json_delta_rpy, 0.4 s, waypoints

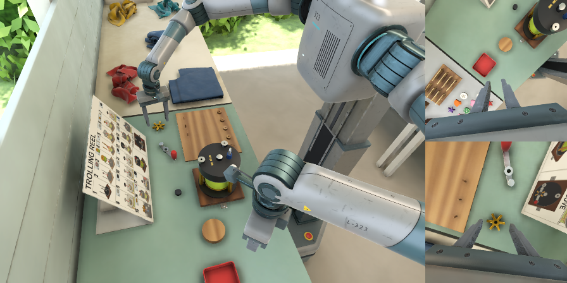R 645 -266 37, 0 0 -100, 98 20 0, 77. L 453 431 265, 0 0 -100, -63 -77 0, 31. Base. Camera 626 639 874, -18 -65 -74, -97 23 3

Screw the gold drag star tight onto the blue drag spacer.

{"right": {"position": {"x": -0.9, "y": 1.0, "z": -29.1}, "rotation": {"roll": 0.1, "pitch": -0.1, "yaw": 0.1}}, "left": {"position": {"x": 0.1, "y": -0.2, "z": 0.1}, "rotation": {"roll": 0.1, "pitch": 0.0, "yaw": 0.0}}, "base": {"forward": 0.0, "left": 0.1, "turn_left": 0.0}}
